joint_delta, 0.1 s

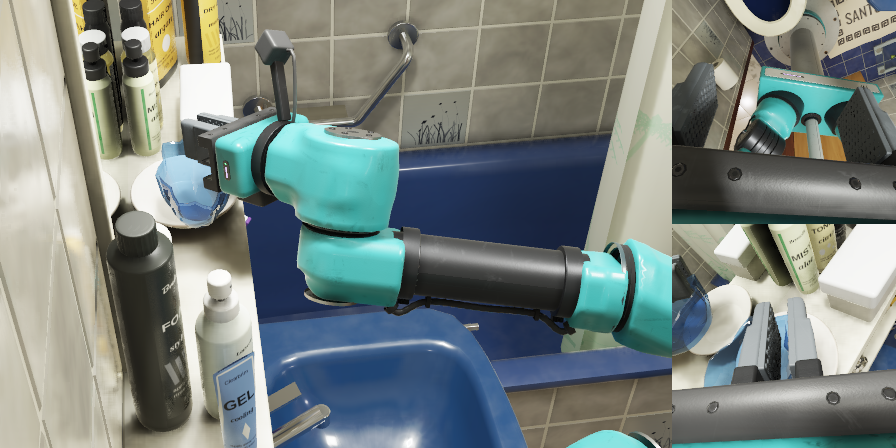R joints -26 50 44 -78 42 -106, 885 -64 1409, 95 -18 -26, -23 -96 -18, 10. L joints -28 4 104 -18 82 32, 448 210 1253, 0 0 -100, 0 -100 0, 94. Camera 378 593 2057, 35 -64 -68, -87 -49 1

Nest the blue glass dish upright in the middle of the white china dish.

R512530438549483440490
